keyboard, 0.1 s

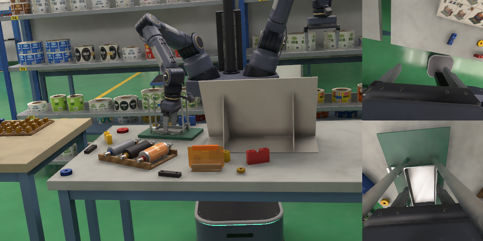R -89 527 1877, -16 98 7, -38 0 -92, 72. L 567 240 1924, 0 100 0, -100 0 9, 110. Base. Camera 565, -2 26 97, 100 8 0

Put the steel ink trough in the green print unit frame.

R> z12
